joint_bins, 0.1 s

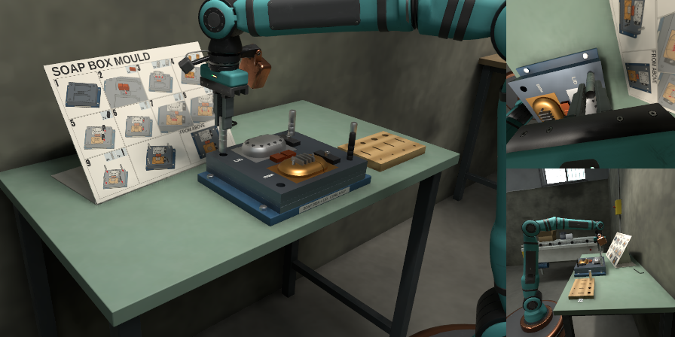R joints -20 6 92 0 81 116, 681 225 964, 0 0 -100, 99 -10 0, 17. Camera -72 929 1332, 62 -66 -42, -72 -69 3

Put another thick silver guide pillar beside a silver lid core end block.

128 128 129 128 127 128 0
